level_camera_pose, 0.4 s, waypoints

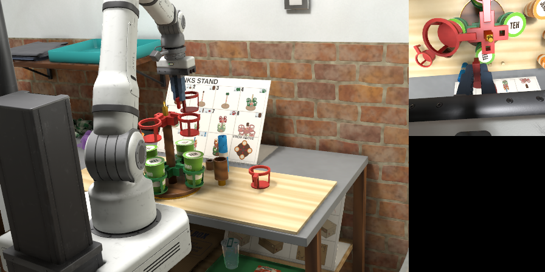R -109 416 1612, 1 100 0, -86 1 50, 11. Camera 714, -3 32 95, 100 8 0
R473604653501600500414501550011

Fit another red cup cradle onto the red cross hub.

R466605653501600500414500550008
